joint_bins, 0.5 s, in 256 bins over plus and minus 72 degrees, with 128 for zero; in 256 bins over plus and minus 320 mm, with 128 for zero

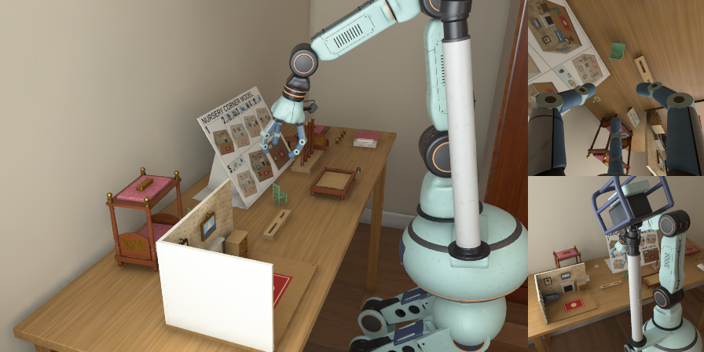R joints -13 -8 119 -7 42 -103, 391 77 201, 28 2 -96, -49 86 -12, 67, tips 0 -41 146, 36 21 146, -36 20 146. Torso joints 174. Base. Camera -43 1257 666, 34 -85 -40, -93 -37 -2

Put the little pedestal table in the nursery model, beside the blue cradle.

171 136 111 155 146 95 121 128 128 128 128 128 128 128 128 128 128 128 128 128
